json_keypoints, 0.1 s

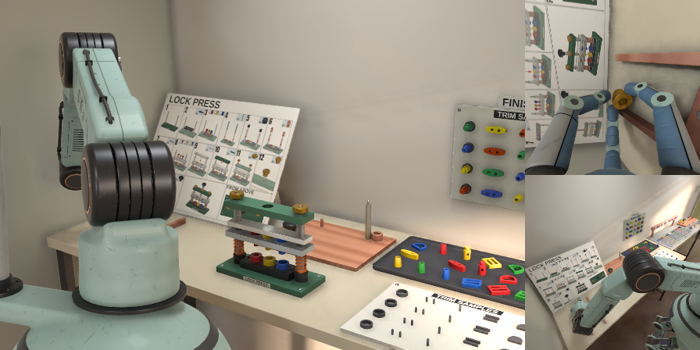R 575 293 35, 71 -40 -59, -31 57 -76, 24, tips 0 -11 147, 27 14 149, -16 10 146. Base. Camera -826 -505 610, 89 33 -30, 34 -94 -3
{"arm": {"points": [490.2, 341.0, 105.6, 581.7, 280.5, 52.2, 568.1, 305.6, 18.6], "thumb": [0.0, -11.3, 146.6], "index": [26.5, 13.6, 149.1], "middle": [-16.1, 10.0, 145.6]}, "base": [0.0, 0.0, 0.000]}

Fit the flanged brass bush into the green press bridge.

{"arm": {"points": [494.0, 336.2, 118.5, 579.5, 282.5, 52.1, 569.3, 299.8, 31.3], "thumb": [0.0, -11.2, 146.6], "index": [21.7, 12.6, 148.0], "middle": [-11.8, 9.9, 144.1]}}
